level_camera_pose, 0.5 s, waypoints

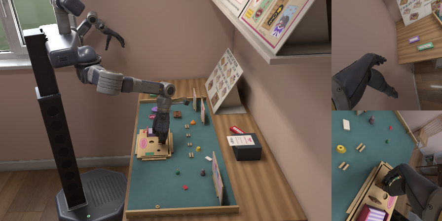R -51 821 1191, -16 94 30, -7 29 -95, 1, tips 15 38 125, 24 54 126, 6 55 125, -10 42 57, -21 41 52. L -369 607 1962, 0 100 0, -91 0 -43, 96, tips 15 12 123, 21 -106 124, 4 -106 125, -13 -107 122, -28 -104 102. Base. Camera 1697, -2 49 87, 100 4 0
R487705548484594530493529405001t500500500i500500500m500500500r500500500l500500500 L408652741500600500409500457096t500500500i500500500m500500500r500500500l500500500 B500500500

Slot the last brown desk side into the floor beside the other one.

R487706547484594529493528404000t501508498i499496498m500497499l500500501 L408652740500600500409500457096
